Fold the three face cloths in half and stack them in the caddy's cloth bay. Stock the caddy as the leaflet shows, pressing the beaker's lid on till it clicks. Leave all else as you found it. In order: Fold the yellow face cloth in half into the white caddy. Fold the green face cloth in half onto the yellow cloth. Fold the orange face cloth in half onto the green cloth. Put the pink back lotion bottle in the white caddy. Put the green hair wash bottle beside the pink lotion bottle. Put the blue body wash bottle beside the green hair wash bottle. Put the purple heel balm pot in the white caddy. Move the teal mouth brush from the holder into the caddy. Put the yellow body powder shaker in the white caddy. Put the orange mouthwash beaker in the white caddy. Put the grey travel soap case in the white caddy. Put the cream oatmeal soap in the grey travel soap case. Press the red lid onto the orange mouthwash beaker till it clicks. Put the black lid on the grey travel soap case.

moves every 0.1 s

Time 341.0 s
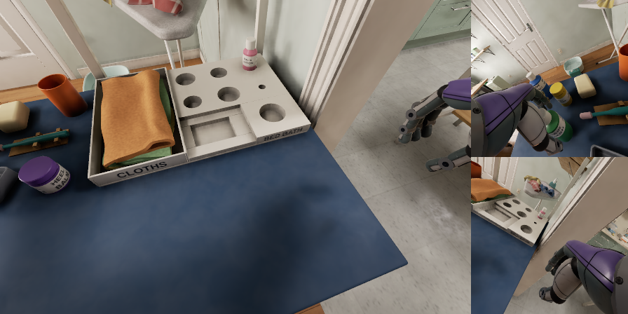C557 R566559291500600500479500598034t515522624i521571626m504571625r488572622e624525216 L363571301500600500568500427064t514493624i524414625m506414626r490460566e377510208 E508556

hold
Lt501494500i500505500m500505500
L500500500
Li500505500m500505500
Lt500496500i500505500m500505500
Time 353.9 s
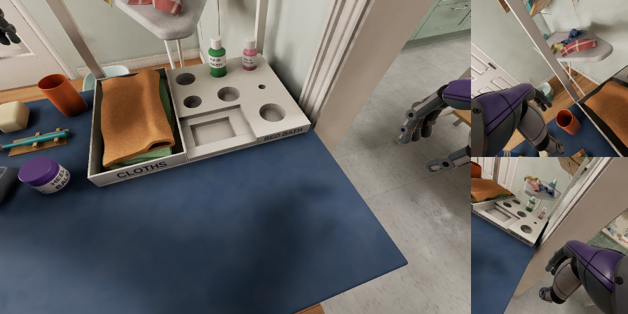C557 R566559291500600500479500598034t515522624i521571626m504571625r488572622e624525215 L399545332500600500529500404070t515496625i524410626m507411625r490460566e374523247 E508556

L444499489500489500500e495485468
L445499489500490500500e498487474
L445499489500490500500
L445499490500489500500
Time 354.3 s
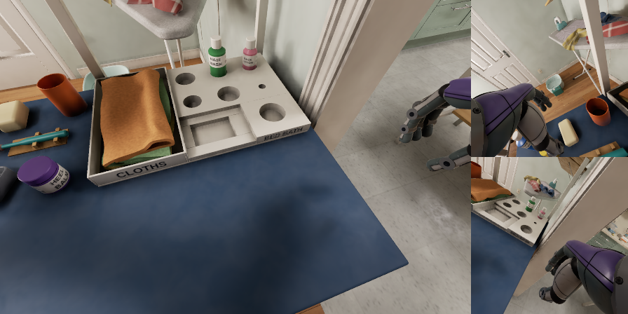C556 R567559292500600500478500598034t515522624i521571626m504571625r488572622e626525216 L378545328501600500544500410070t515496625i524410626m507411625r490460566e375517235 E508556

L447500491500489501500
L447502493500490501500
L448504496500492501500
L451506499500494500500
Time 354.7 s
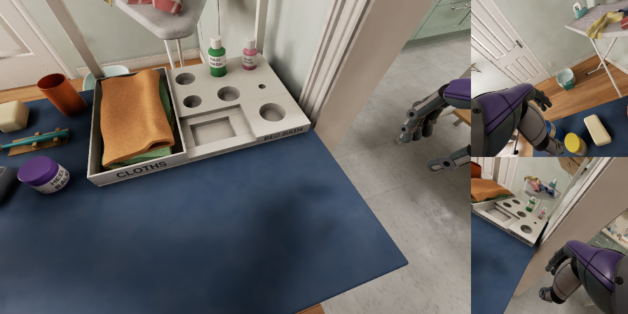C555 R569557293500600500478500598034t515522624i521571626m504571625r488572622e628523218 L358544326500600500555500416070t515496625i524410626m507411625r490460566e377513233 E508556

L456509502500495500500
L463511503500495501500
L474513503
L483514502
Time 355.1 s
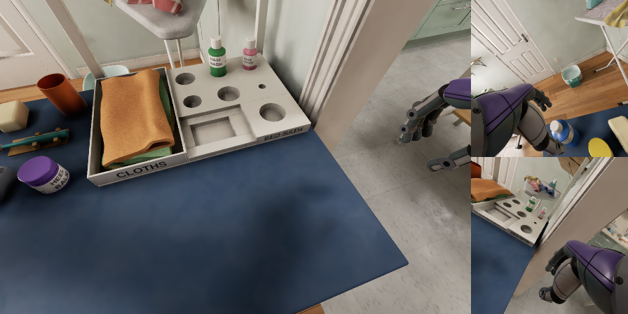C556 R567559292500600500478500598034t515522624i521571626m504571625r488572622e626525216 L342551326500600499559499419070t515496625i524410626m507411625r490460566e375517235 E508556

L491515502
L496516501
L499517501
L500517500
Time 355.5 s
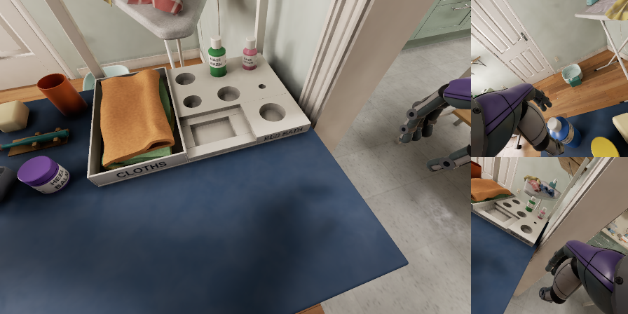C556 R567559292500600500478500598034t515522624i521571626m504571625r488572622e626525216 L340558326500600500559500419070t515496625i524410626m507411625r490460566e375517235 E508556

L500518500
L500518500
L500518500
L500516500
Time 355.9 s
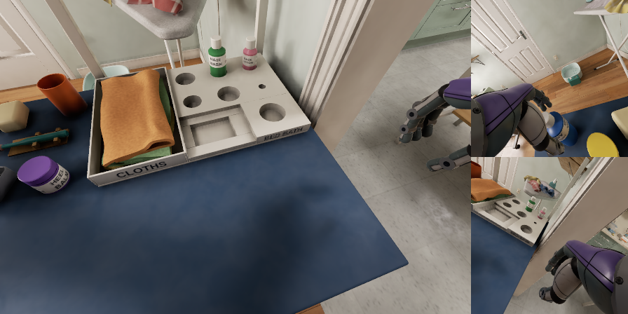C556 R567559292500600500478500598034t515522624i521571626m504571625r488572622e626525216 L340565326500600500559500419070t515496625i524410626m507411625r490460566e375517234 E508556

L500510500
hold
hold
hold
Lt500496500i500504500m500505500
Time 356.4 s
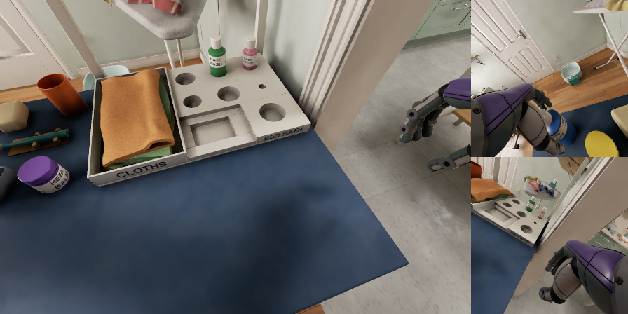C556 R567559292500600500478500598034t515522624i521571626m504571625r488572622e626525216 L340567326500600500559500419070t515496625i524410626m507411625r490460566e375517234 E508556

hold
Li500504500m500505500
Lt500496500i500504500m500505500
Li500504500m500505500
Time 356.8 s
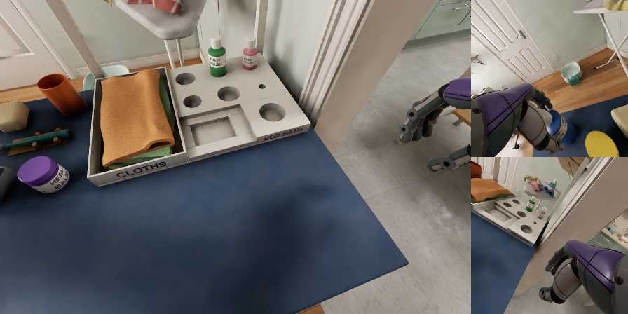C556 R567559292500600500478500598034t515522624i521571626m504571625r488572622e626525216 L340567326500600500559500419059t515491625i524416626m506418625r490460566e375517234 E508556

Lt500497500i500504500m500505500
Lt500496500i500505500m500505500
Lt500496500i500505500m500505500
Lt500496500i500505500m500505500
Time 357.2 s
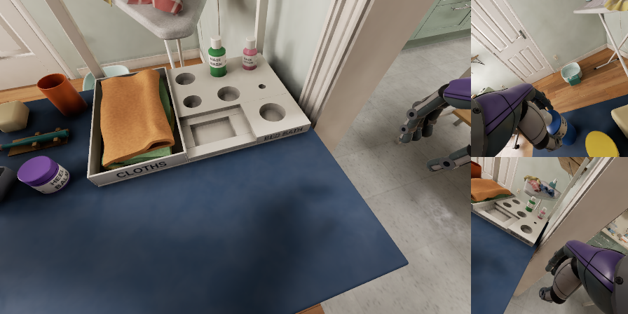C556 R567559292500600500478500598034t515522624i521571626m504571625r488572622e626525216 L340567326500600500559500419049t515486625i524422626m506424625r490460566e375517234 E508556

Lt500496500i500505500m500505500
Lt500496500i500505500m500505500
Lt500501500i500506500m500501500
Li500506500
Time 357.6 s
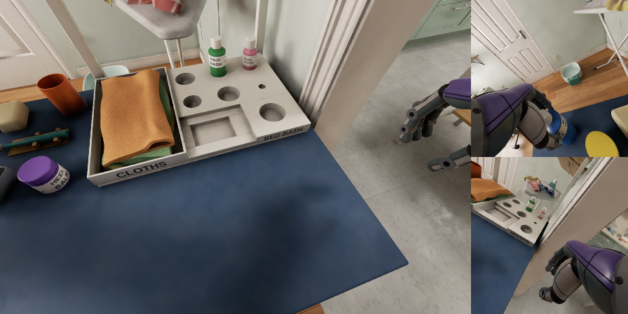C556 R567559292500600500478500598034t515522624i521571626m504571625r488572622e626525216 L340567326500600500559500419045t515487625i524427626m506427626r490460566e375517234 E508556

Lt500494499i500502499m500503499
Lt501483498i499504499m500507498r500499498
Lt502476496i499508498m500510497r500500497
Lt502477496i499510498m499511497r500500497
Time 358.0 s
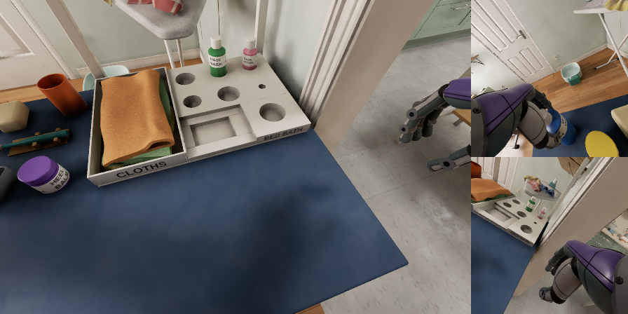C556 R567559292500600500478500598034t515522624i521571626m504571625r488572622e626525216 L340567326500600500559500419041t515484624i524427625m507427625r490460563e375517234 E508556

Lt502477495i499512497m499513496r500500497
Lr500500497
Lr500500497
Lm500511497r500499497
L500496500
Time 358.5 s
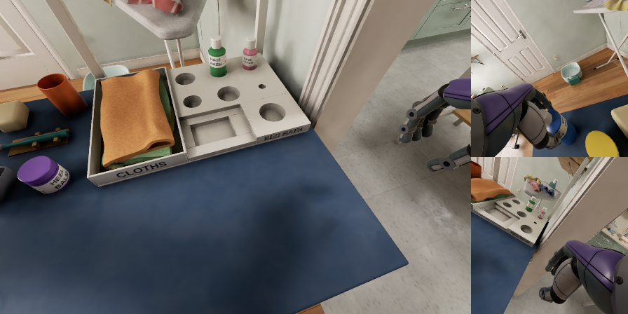C556 R567559292500600500478500598034t515522624i521571626m504571625r488572622e626525216 L340567326500600500559500419041t515484624i524428625m506428625r490459559e375517234 E508556

L500489500r500499497
L500483500e500503499
L500481500
L500480500m500512496r500499499
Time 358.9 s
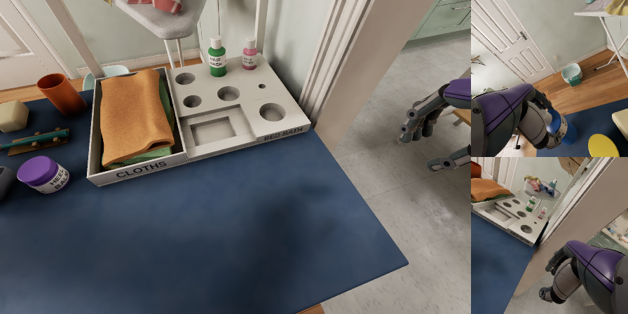C556 R567559292500600500478500598034t515522624i521571626m504571625r488572622e626525216 L340561326500600500559500419041t515484624i524427625m506428625r490458556e375517234 E508556

L501478499
L502476499
L503474498501501500500
L507473498501502500500
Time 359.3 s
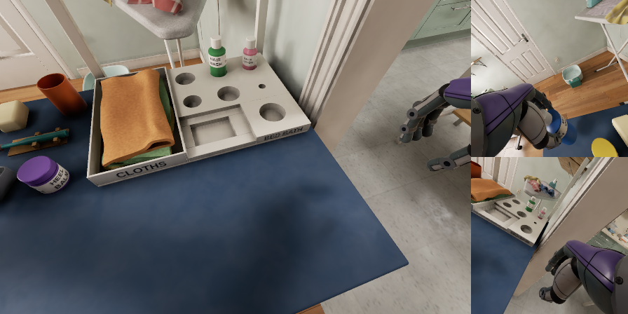C556 R567559292500600500478500598034t515522624i521571626m504571625r488572622e626525216 L341552326500600500559500419041t515484624i524428625m506428625r490457556e375517235 E508556

L512474498500503500500
L521478498500504500500
L531486499500505500500
L539491499500507500500
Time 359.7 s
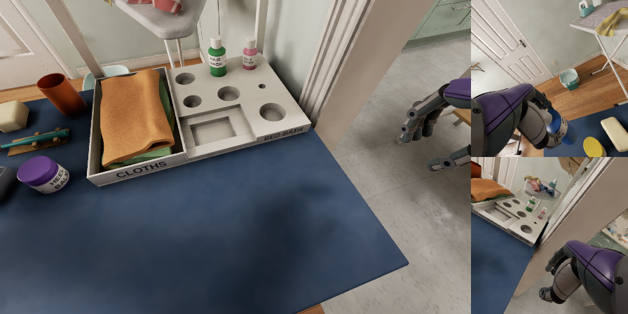C556 R567559292500600500478500598034t515522624i521571626m504571625r488572622e626525216 L349543325500600501554501416041t515484624i524428625m506428625r490457556e375516233 E508556

L544495500500507499500
L548498500500507499500
L549499500500507499500e500501498
L550499501500508500500e499505502
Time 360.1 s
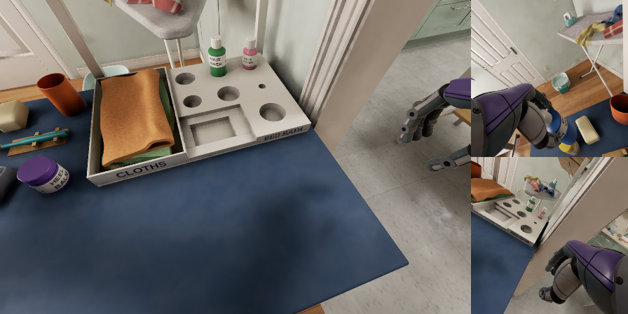C556 R567559292500600500478500598034t515522624i521571626m504571625r488572622e626525216 L368542325500600501546501411041t515484624i524428625m506428625r490457556e375514230 E508556

L550499502499508500500
L549499505499508499500
L546500507499507499500
L545500509500508499500
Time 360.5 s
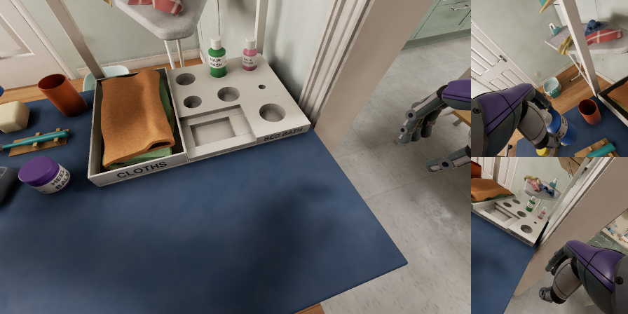C557 R566559291500600500479500598034t515522624i521571626m504571625r488572622e624525216 L387542327500600500535500406041t515484624i524428625m506428625r490457556e373517236 E508556

L544501511500508500500
L544500512500508500500
L545500513500508499500
L544500512500508499500
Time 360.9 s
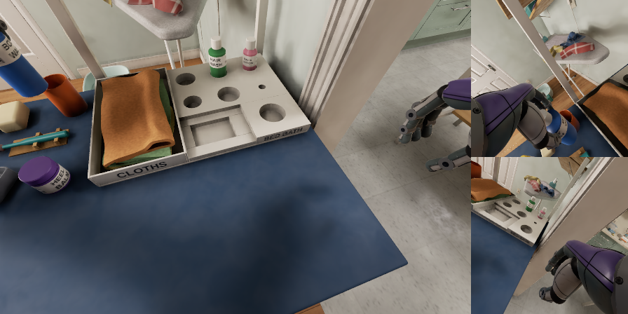C557 R566559291500600500479500598034t515522624i521571626m504571625r488572622e624525216 L406542332500600500524500403041t515484624i524428625m506428625r490457556e375524249 E508556

L543501512500507500500
L544501513500508500500
L544501514500508500500
L543501516500508500500
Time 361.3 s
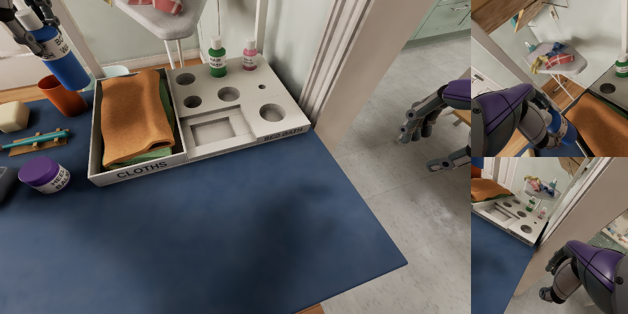C557 R566559291500600500479500598034t515522624i521571626m504571625r488572622e624525216 L424542337500600500513500401041t515484624i524428625m506428625r490457556e381531265 E508556

L542503519500507500500
L542504522500507500500
L542505525500507500500
L541504525500506500500
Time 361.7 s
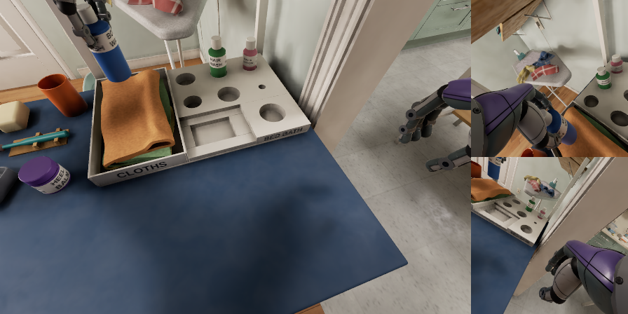C557 R566559291500600500479500598034t515522624i521571626m504571625r488572622e624525216 L441544346500600500503500400041t515484624i524428625m506428625r490457556e392536281 E508556

L541504525500506500500e529502529
L538505524501507500500
L536506524501507499500
L532508521501506499500
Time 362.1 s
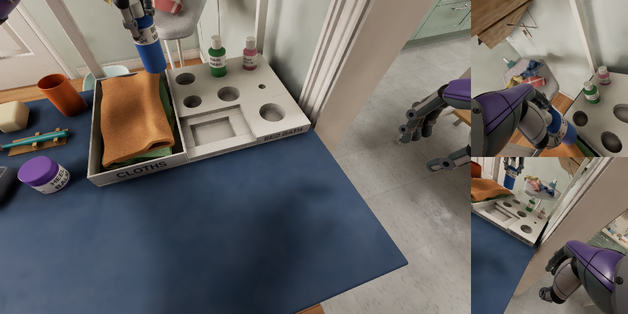C557 R566558291500600500479500598034t515522624i521571626m504571625r488572622e624525216 L457546356500600500494500400041t515484624i524428625m506428625r490457556e404536292 E508556

L526511518501504500500
L519513514502503500500
L513514511502502500500
L509514508502502500500
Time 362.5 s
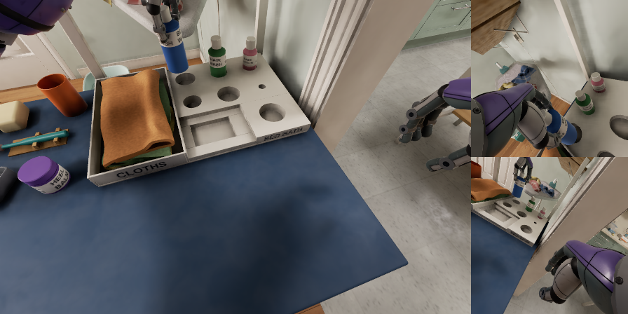C556 R567553290500600500478500598034t515522624i521571626m504571625r488572622e626519215 L467546360500600501490501401041t515484624i524428625m506428625r490457556e412533293 E508556

L506513506
L503512503
L501512501
L500509500
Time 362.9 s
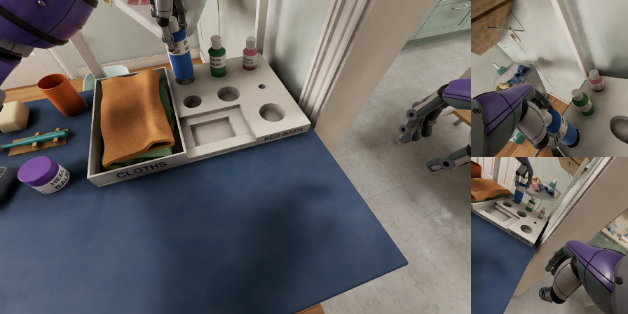C556 R567553290500600500478500598034t515522624i521571626m504571625r488572622e626519215 L468551362500600502489502401041t515484624i524428625m506428625r490457556e413536293 E508556

hold
hold
hold
L500500499
L499502499
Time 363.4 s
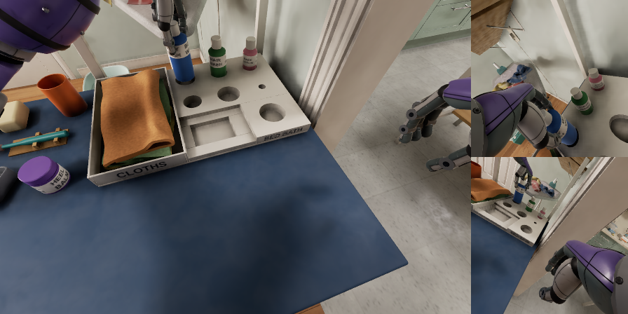C557 R566558291500600500479500598034t515522624i521571626m504571625r488572622e624525216 L467558364500600502488502401041t515484624i524428625m506428625r490457556e411542295 E508556

L499504500
L500505500
L500505500
L500505500
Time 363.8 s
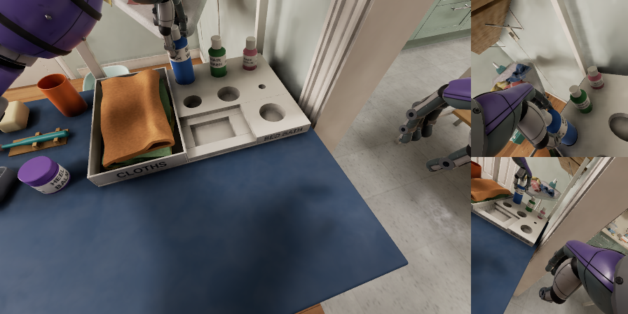C556 R567553290500600500478500598034t515522624i521571626m504571625r488572622e626519215 L468554362500600502489502401041t515484624i524428625m506428625r490457556e412538292 E508556

L500505500
L500506500
L500506500
L500506500
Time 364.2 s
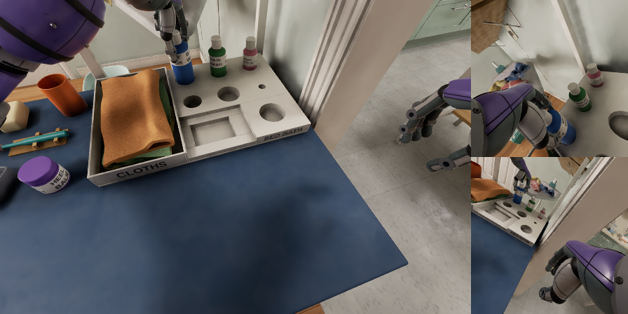C557 R566558291500600500479500598034t515522624i521571626m504571625r488572622e624525216 L467562364500600502488502401041t515484624i524428625m506428625r490457556e411545294 E508556

L500505500
L500505500
L500505500
L500505500
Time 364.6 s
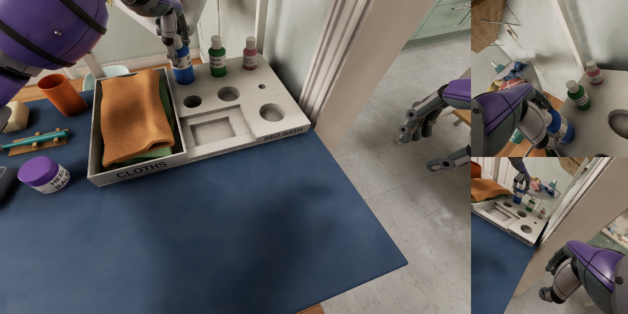C556 R567553290500600500478500598034t515522624i521571626m504571625r488572622e626519215 L468559362500600502489502401041t515484624i524428625m506428625r490457556e412540291 E508556

L499505499
L500499500
L500499500
hold
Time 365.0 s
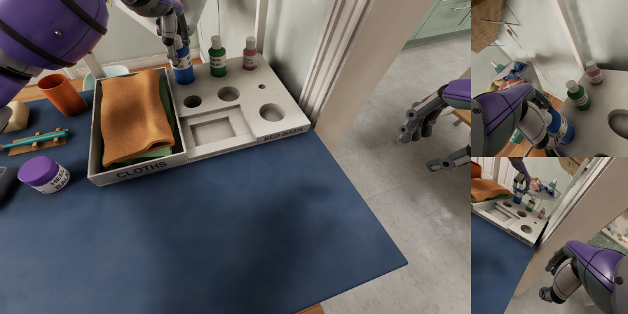C557 R566559291500600500479500598034t515522624i521571626m504571625r488572622e624525216 L467565364500600502488502401041t515484624i524427625m506428625r490457556e411546294 E508556

hold
hold
hold
L499500500t500482497i498509499m500510497
Lt500493499i499504499m500504499
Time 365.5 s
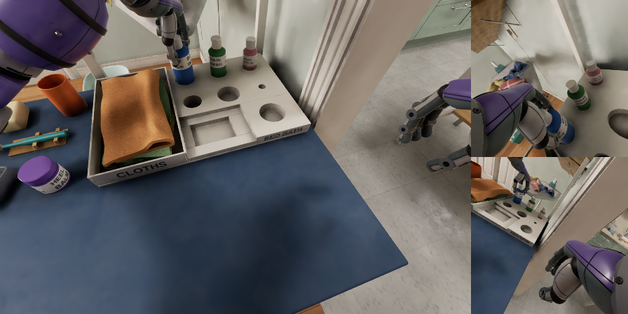C557 R566558291500600500479500598034t515522624i521571626m504571625r488572622e624525216 L467565364500600502488502401041t515484624i524427625m506428625r490457556e410546294 E508556

Lt500501500i500499500m500499500
Lt500501500m500499500
Lt500501500i500498500m500498500
Lt500502500i500498500m500498500
Lt500504500i500494500m500494500r500500501
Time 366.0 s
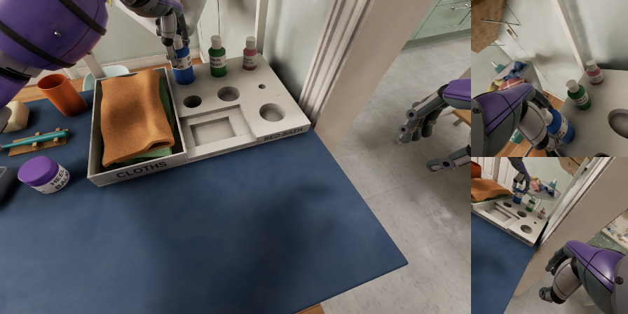C557 R566558291500600500479500598034t515522624i521571626m504571625r488572622e624525216 L467565364500600502488502401047t515487624i524424625m506425626r490457556e410546294 E508556

Lt500508500i500490500m500489500r500501505
Lt500505500
Lr500501505
Lr500501505
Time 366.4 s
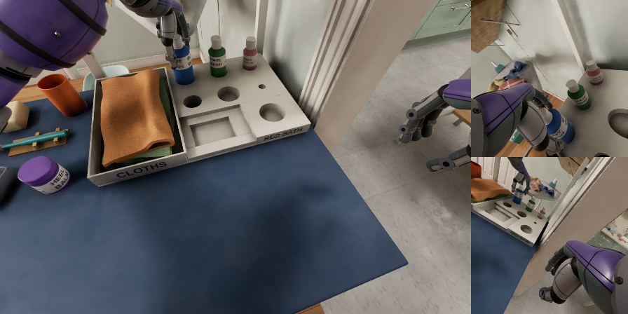C557 R566558291500600500479500598034t515522624i521571626m504571625r488572622e624525216 L467565364500600502488502401063t515492624i524415625m506415626r490459562e410546294 E508556

Lr500501505
L500499500
L500492500t500499500
L500482500
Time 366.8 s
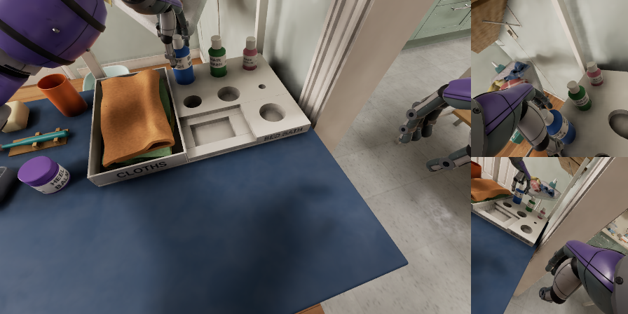C556 R567553290500600500478500598034t515522624i521571626m504571625r488572622e626519215 L468557362500600502489502401063t515492624i524415625m506415626r490460566e412540291 E508556

L500477499
L500476498
L499478496499500500500
L498477495498501500500
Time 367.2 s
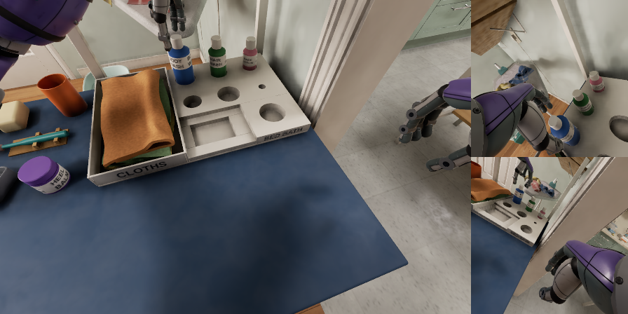C557 R566558291500600500479500598034t515522624i521571626m504571625r488572622e624525216 L467553363500600502488502401062t515492624i524415625m506415626r490460566e412541296 E508556

L497478493
L497478492499501500500
L498486494
hold
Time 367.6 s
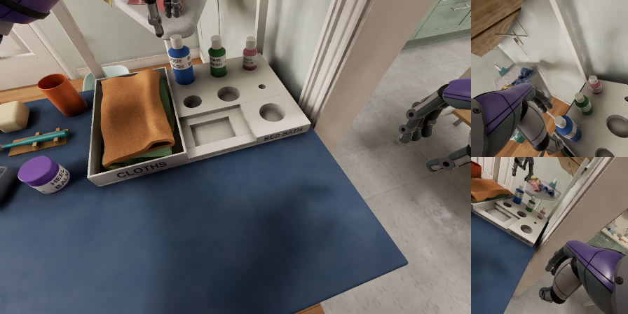C557 R566558291500600500479500598034t515522624i521571626m504571625r488572622e624525216 L466546360500600500487500401062t515492624i524415625m506415626r490460566e412537296 E508556

hold
hold
L488503485499502500500t500505500i500495500m500495500
L476505470499504500500
L467506462500504500500e458504468
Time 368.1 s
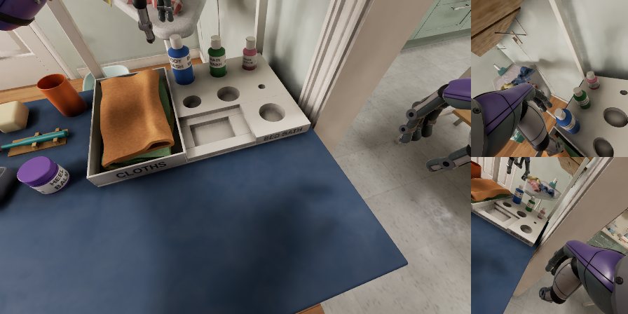C556 R567553290500600500478500598034t515522624i521571626m504571625r488572622e626519215 L462541352500600500485500401069t515495624i524411625m506411626r490460566e407533290 E508556

L468506462500504500500
L468507462499505500500
L469507462499505500500
L468507461499505500500
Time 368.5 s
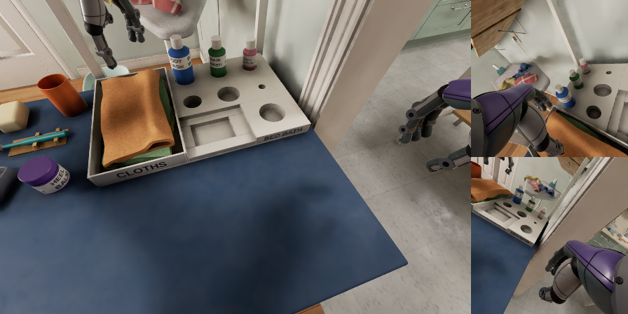C557 R566559291500600500479500598034t515522624i521571626m504571625r488572622e624525215 L448549339500600500478500402072t515497624i524410625m506410626r490460566e389538277 E508556

L469507461499505500500
L470507463499504500500
L471508464499504500500
L472509465499504500500
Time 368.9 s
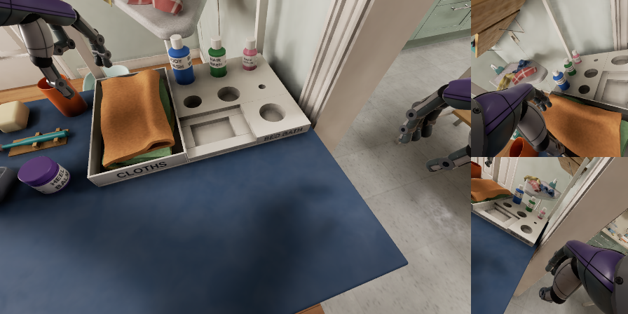C556 R567553290500600500478500598034t515522624i521571626m504571625r488572622e626519215 L437547321500600500472500404072t515497624i524410625m506410626r490460566e377522249 E508556

L475509468500503500500e491445433
L476511469500503500500
L477512470500503499500
L478513470499503499500
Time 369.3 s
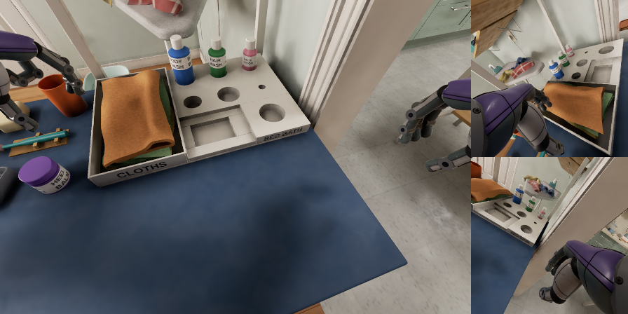C557 R566559291500600500479500598034t515522624i521571626m504571625r488572622e624525216 L426557311500600500467500406072t515497624i524410625m506410626r490460566e374508227 E508556

L478512471499503500500
L479512473500503500500
L482513476500503500500
L486514482
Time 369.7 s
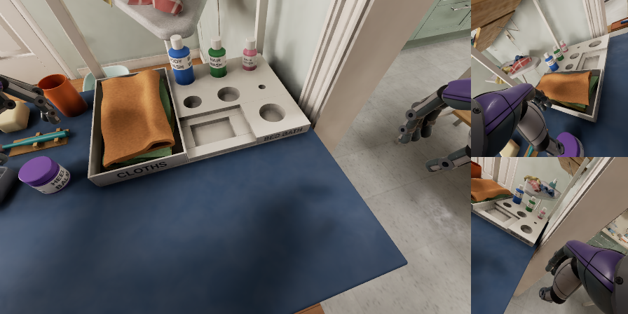C557 R566559291500600500479500598034t515522624i521571626m504571625r488572622e624525216 L417562299500600500463500407072t515497624i524410625m506410626r490460566e379501210 E508556

L489514487
L492515492
L495514495e500504496
L498514497
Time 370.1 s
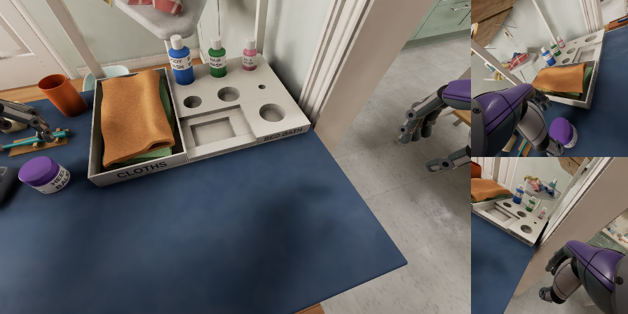C557 R566559291500600500479500598034t515522624i521571626m504571625r488572622e624525216 L414568295500600500462500407072t515497624i524410625m506410626r490460566e380501206 E508556

L499514498
L499515499
L500514500
L500514501
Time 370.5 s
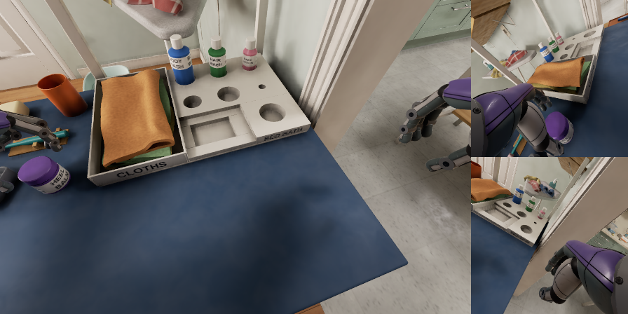C557 R566558291500600500479500598034t515522624i521571626m504571625r488572622e624525216 L413574295500600500462500407072t515497624i524410625m506410626r490460566e379502207 E508556

L500513500
L500508500
hold
hold
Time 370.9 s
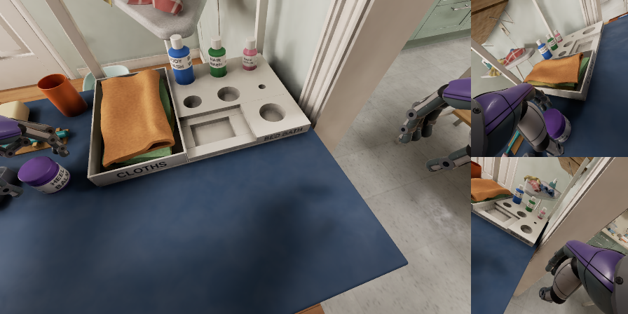C557 R566559291500600500479500598034t515522624i521571626m504571625r488572622e624525216 L413578295500600500462500407072t515497624i524410625m506410626r490460566e379502209 E508556

hold
Lt500495500i500505500m500505500
hold
Lt500495500i500505500m500505500
Lt500495500i500505500m500505500
